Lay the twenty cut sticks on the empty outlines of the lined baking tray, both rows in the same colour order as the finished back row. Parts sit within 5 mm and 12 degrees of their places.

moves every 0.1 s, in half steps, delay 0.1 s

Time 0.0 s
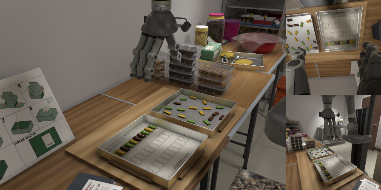C525 R511567462500600500431500427152t500408676i530590678m500590678r470590678e604469445

hold
Ri500503499r500503499
Ri500513494r500513494
Ri500520490r500520490
Ri500528482r500528482
Ri500522485r500522485
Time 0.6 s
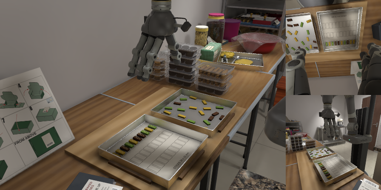C525 R511567462500600500431500427152t500408676i530605671m500590678r470605671e604469445

Ri500515489r500515489
Ri500507494r500507494
hold
Rt500501500i500501499m500499500r500501499
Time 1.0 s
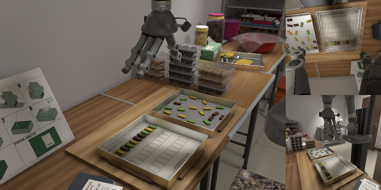C525 R511567462500600500431500427152t500407676i530623659m500590678r470623659e604469445

R500502500t500509500m500491500
R500506500t500512500m500488500
R503514503t500511500m500489500
R508524508500502500500t500509499m500490499
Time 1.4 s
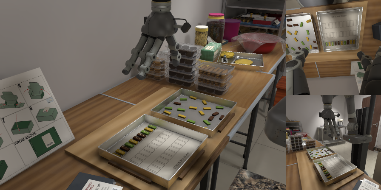C525 R511568462500600500431500427140t500417677i530622659m500580679r470622659e604469445

R515532515500506500500t500508499m500489499
R522538525500510500500t500507500m500489500
R533542534500514500500t500506500m500488500
R541542545500516500500t500507500m500488500
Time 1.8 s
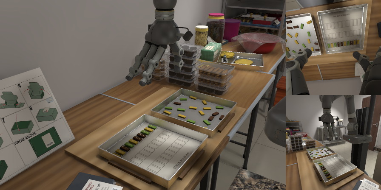C525 R515575467500600500427500431118t500426676i530623659m500567678r470623659e604469446

R547542552500518500500t500508500m500488500
R549542552500520500500t500508500m500488500
R549542552500520500500t500509499m500488500
R549542552500520500500t500509500m500488500
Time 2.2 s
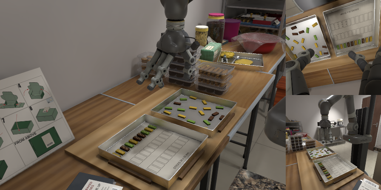C525 R525585478500600500418500442096t500433676i530623659m500553678r470623659e607469448

R550542555502520501500t500509500m500488500
R549542552502518501500t500510500m500488500
R551542553501520498500t500510500m500488500
R550544555501520498500t500510500m500488500
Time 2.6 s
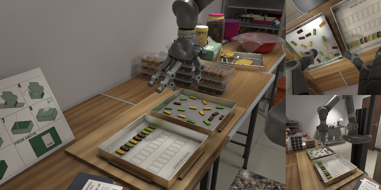C525 R536594489500600500411500455072t500444676i530623659m500539678r470623659e608469450

R548544554500520500500t500511500m500488500
R549542552500520500500t500512500m500494500
R551542553500520500500t500512500m500495500
R550542555502518501500t500512500m500496500
